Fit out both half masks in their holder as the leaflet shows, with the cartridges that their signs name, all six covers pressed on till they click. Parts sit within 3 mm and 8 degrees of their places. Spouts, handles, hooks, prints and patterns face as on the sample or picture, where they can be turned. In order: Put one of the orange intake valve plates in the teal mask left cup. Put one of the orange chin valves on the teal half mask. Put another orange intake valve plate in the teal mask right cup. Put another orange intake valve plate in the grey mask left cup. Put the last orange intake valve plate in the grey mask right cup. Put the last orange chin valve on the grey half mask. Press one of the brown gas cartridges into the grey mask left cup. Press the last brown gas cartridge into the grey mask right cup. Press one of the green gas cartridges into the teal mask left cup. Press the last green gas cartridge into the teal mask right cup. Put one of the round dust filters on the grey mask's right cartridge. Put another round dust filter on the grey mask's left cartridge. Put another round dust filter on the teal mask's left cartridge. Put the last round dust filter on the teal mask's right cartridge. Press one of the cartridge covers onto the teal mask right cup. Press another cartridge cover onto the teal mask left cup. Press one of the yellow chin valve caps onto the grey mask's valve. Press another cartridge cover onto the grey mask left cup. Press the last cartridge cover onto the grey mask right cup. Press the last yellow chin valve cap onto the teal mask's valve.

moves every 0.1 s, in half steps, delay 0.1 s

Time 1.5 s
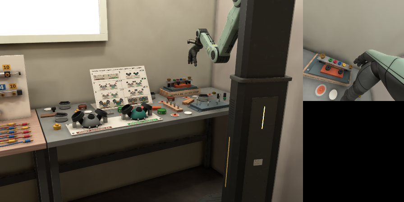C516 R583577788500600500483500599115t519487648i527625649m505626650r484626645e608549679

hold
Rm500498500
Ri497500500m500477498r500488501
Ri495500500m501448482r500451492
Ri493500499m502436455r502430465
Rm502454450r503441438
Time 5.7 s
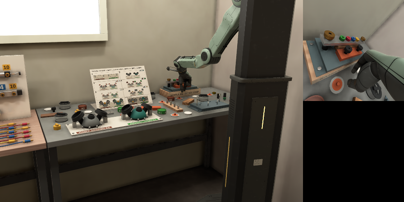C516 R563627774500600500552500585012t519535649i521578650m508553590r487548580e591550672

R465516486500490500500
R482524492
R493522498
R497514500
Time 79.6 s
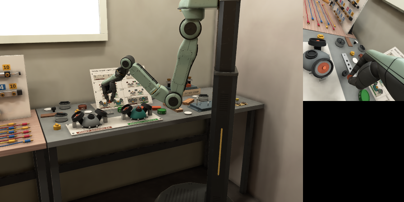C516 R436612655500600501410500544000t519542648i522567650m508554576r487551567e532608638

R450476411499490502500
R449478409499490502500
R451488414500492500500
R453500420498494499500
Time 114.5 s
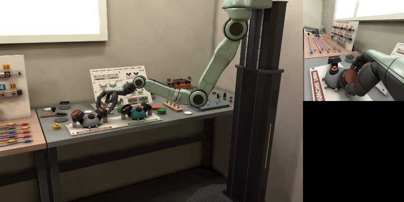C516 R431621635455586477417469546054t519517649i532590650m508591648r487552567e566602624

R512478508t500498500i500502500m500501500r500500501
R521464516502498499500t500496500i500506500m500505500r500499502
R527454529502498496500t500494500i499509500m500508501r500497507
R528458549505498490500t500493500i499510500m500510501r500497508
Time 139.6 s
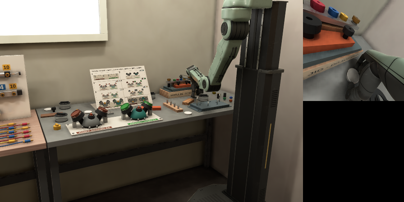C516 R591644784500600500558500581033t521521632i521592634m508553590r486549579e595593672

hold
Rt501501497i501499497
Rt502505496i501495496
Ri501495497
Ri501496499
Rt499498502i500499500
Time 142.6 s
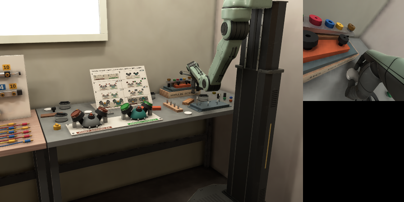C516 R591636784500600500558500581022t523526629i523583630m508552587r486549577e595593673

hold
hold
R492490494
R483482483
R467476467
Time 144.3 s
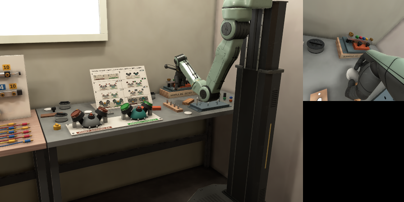C516 R547620742490599496527506596022t523526629i523583630m508552588r486549578e588603649

R425490430496472511500
R425490430499472511500
R427490429499472511500
R427490429499472511500
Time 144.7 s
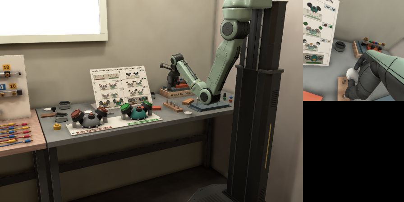C516 R531617727484598493506508600022t523526629i523583630m508552588r486549578e587605643

R425490430500474513500
R425492430500474513500
R425492430500472513500
R425492430500472513500
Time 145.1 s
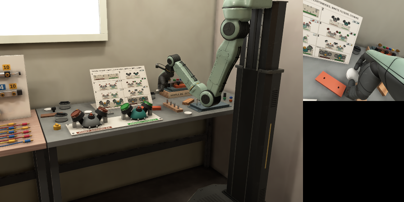C516 R514615710478597490485507599022t523526629i523583630m508552588r486549578e586606637

R426492431502474514500
R428492430502474514500
R427494429503474513500
R425494430503474513500
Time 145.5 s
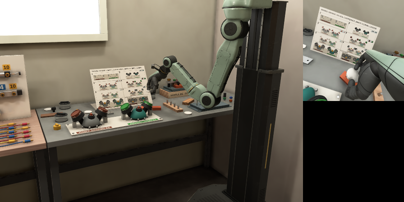C516 R497613695472595486464503593022t523526629i523583630m508552588r486549578e586607633

R425492430504474515500
R426492431504474515500
R425492430504474515500
R425490430504476515500
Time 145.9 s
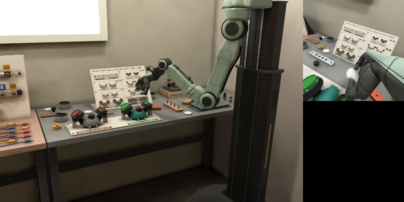C516 R481611679466593483447496584022t523526629i523583630m508552588r486549578e584607630

R427492429504476515500
R425494430504476515500
R422492430506478513500
R421494428505482512500
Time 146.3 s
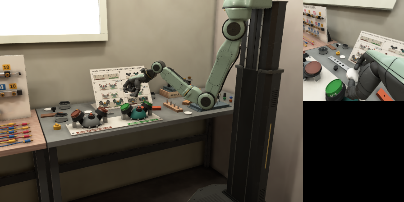C516 R464610663460590480433487573022t523526629i523583630m508552588r486549578e580606627

R421498428503484510500
R422504430505488509500
R422510432504492507500
R431520443502494506500
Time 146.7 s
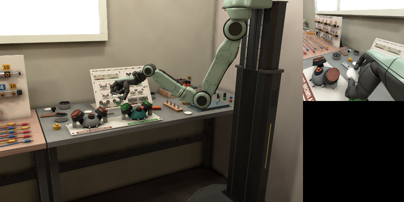C516 R446609647457588479426479563022t523526629i523583630m508552588r486549578e572604625

R444528456
R461530473
R476524487
R490514495
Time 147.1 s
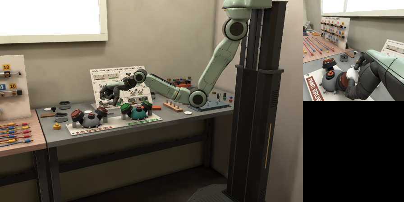C516 R434615636456587478424477561022t523526629i523583630m508552588r486549578e565601622

hold
hold
hold
hold
R496508498
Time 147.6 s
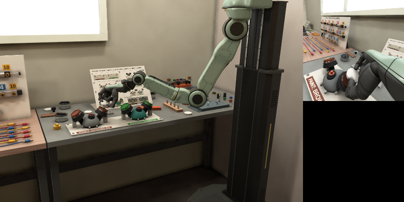C516 R432616636455587478425476561022t523526629i523583630m508552588r486549578e565601622

R493516498500498500500
R492520496
R492518496
R493514495
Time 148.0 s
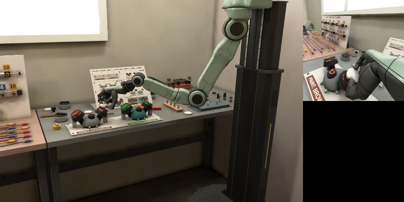C516 R431619635456587478424477561022t523526629i523583630m508552588r486549578e564601622

R495508497
hold
R500504500i500501500
Rt500499500
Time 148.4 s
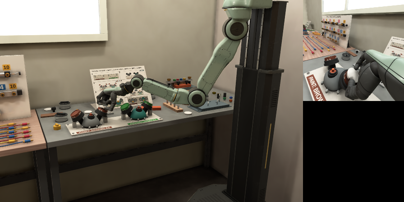C516 R430621635455587478424476561022t523527629i523583630m508552588r486549578e564601622

R500502500t500498500i500502500
hold
Rt500498500i500502500
Rt499498500i499503500
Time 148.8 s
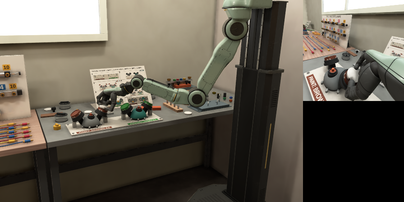C516 R430622635455587478424476561025t523525629i523585630m508552588r486549578e564601622

hold
Rt499498502i499504501
Rt500498502
R500498500t499497504i499503503r500500501
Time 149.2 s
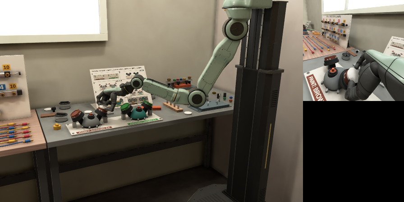C516 R430622635455587478424476561028t522523629i522587630m508552588r486549578e564601622

R501496502m500500501
R505490503t498499502r500500501
R508486504t498500501i500501501r500500501
R510480505t500501499
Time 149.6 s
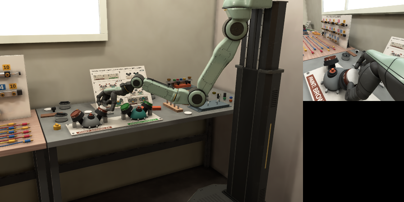C516 R430621635456587478424477561033t521520633i521591633m508552589r486549579e564601622

R511480504
R507488502
R503496500
hold
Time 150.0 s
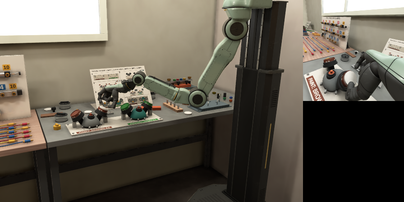C516 R432617636455587478424476561032t521521632i521592633m508552589r486549580e565601622

hold
R505490496
R512478492503498500500
R519472482507490496500
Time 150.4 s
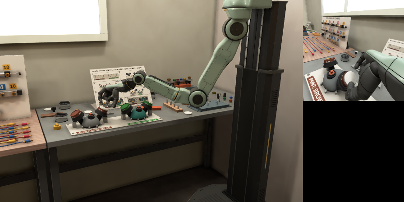C516 R433615635455587478424476560032t521521632i521592633m508552589r486549580e565601622

R520472470512482492500
R517474465518476490500
R517476465519472489500
R517476465518470487500
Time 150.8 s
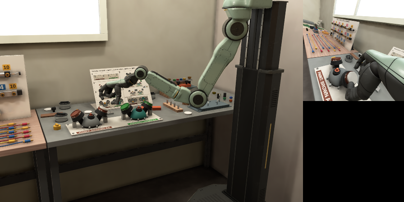C516 R438610629463591482415475546032t521521632i521592633m508552589r486549580e565601621

R517478465518470487500
R514478464517470486500
R514476464517470486500
R516476466516468484500
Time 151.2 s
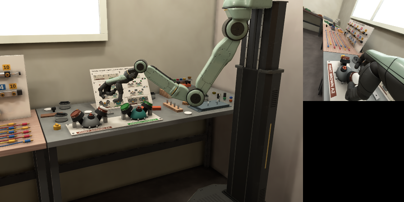C516 R442605621476596488405479522032t521521632i521592633m508552589r486549580e561599620

R517478465513468484500
R519474463510474487500
R519470463508478488500
R515472471505486493500
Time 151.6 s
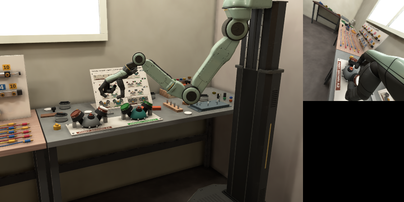C516 R447599614488599494401488499032t521521632i521592633m508552589r486549580e555596619

R509476482
R505486493
R502494499
hold
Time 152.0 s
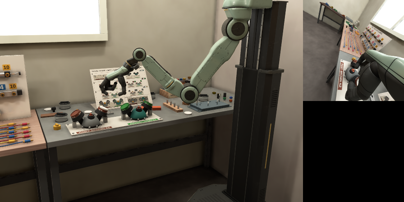C516 R449595610490599495401490494032t521521632i521592633m508552589r486549580e552594618

hold
hold
B503500499
B509500496
B516500492
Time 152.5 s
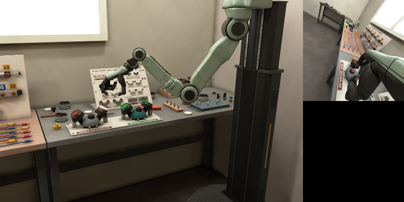C516 R448595610490599495401490494032t521521632i521592633m508552589r486549580e551594618

B522500488
B528500485
B534499482
B540499479
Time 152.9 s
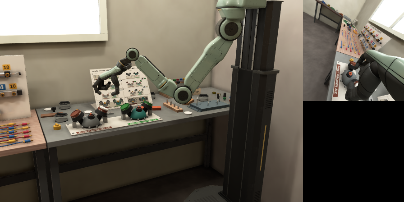C516 R438595612490599495401490498032t521521632i521592633m508552589r486549580e543594616

R499502501 B544499478
B548499476
B552499473
B556498471
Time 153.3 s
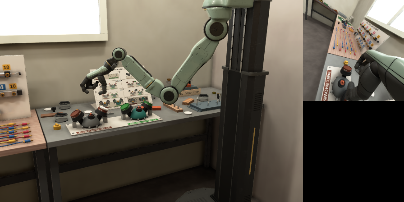C516 R419595618490599496401490506032t521521632i521592633m508552589r486549580e525594614

B559498470
B561498470
B562498469
B563498468
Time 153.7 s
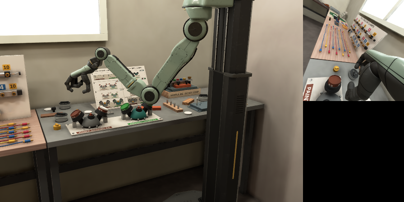C516 R395595627489599497402490515032t521521632i521592633m508552589r486549580e500594613

B563498469
B563498469
B562498469
B560498470
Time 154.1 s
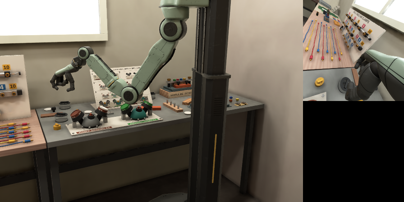C516 R370595639489599498404490525032t521521632i521592633m508552589r486549580e474594614

B557498471
R502498501 B554498473
B550499475
B546499477
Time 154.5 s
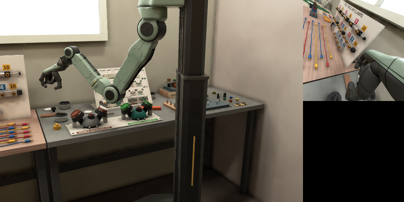C516 R349595652489599499406490534032t521521632i521592633m508552589r486549580e450594618

B542499478
B537499481
R501498498 B531499485
B525499488
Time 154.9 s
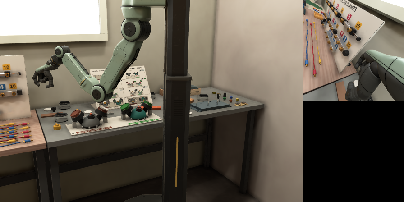C516 R335595662489599500409490540032t521521632i521592633m508552589r486549580e433594622

R503498499500500500500 B519499491
B513500494
hold
B501500494
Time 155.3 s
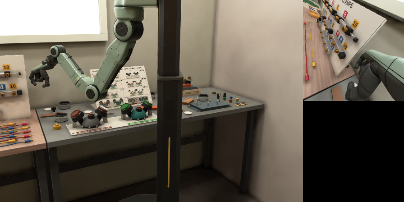C516 R329595666489599500410490542032t521521632i521592633m508552589r486549580e424594624

B500500482
B500500467
R500502504 B500500456
B500500450
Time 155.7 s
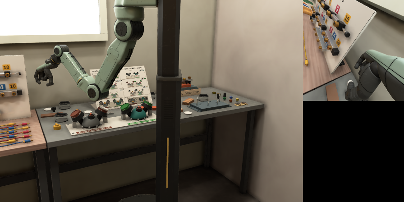C516 R334595677489599501413490548032t521521632i521592633m508552589r486549580e425594627

B500500448
B500500451
B500500459
B500500471
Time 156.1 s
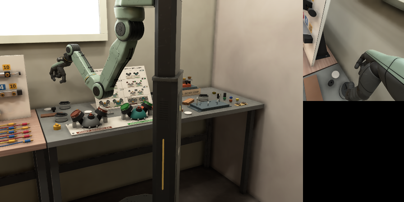C516 R349595700489599502421490560032t521521632i521592633m508552589r486549580e431594638

B500500485
R497498496
hold
hold
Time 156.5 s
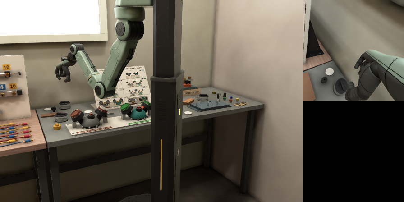C516 R353595706489599503424490564032t521521632i521592633m508552589r486549580e434594641

hold
R502500502
hold
hold
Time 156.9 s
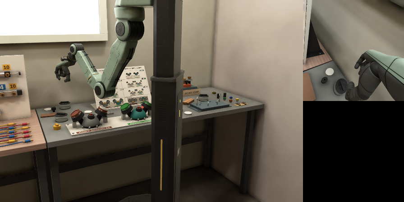C516 R353595706490599503423490564032t521521632i521592633m508552589r486549580e433594641

hold
E512502
E538506
E569510
E593514
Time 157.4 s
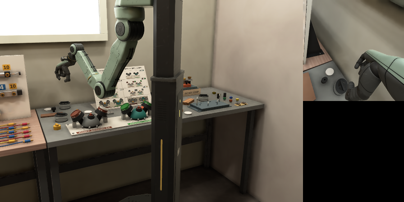C516 R353595706490599503423490564032t521521632i521592633m508552589r486549580e433594641

E598515
E582512
E551508
hold
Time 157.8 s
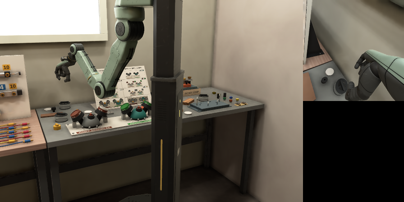C516 R353595706490599503423490564032t521521632i521592633m508552589r486549580e433594641

hold
hold
hold
hold
hold
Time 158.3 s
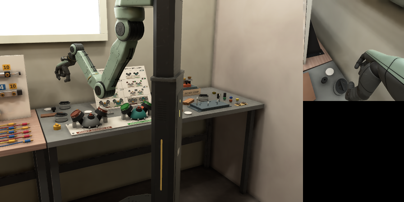C516 R353595706490599503423490564032t521521632i521592633m508552589r486549580e433594641

R496498499t500499501
R490500497
R478516496500496500500
R469532494501490498500
R463544492501480496500
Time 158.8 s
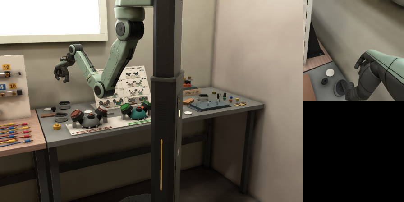C516 R350596705490599503423490563033t521520633i521592633m508552589r486549580e433594641

R460546492501472496500
R461546495502468497500
R462546494502468497500
R462548494501468496500
